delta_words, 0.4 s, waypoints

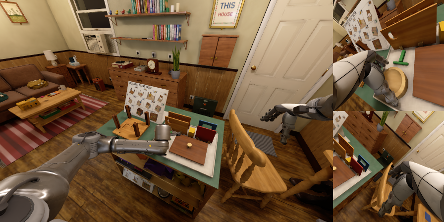R 431 332 315, 0 100 0, 20 0 98, 104, tips 9 -10 133, 25 112 135, 7 113 135, -11 113 131. L -30 617 477, 0 100 0, 25 0 -97, 104, tips 9 10 133, 25 -112 135, 7 -113 135, -11 -113 131. Base. Head 11 37. Camera 677, 0 61 79, 100 0 0

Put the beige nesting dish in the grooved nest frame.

R right 0 tipaway 0 L down 25 tipaway 0 B500500500 E499500
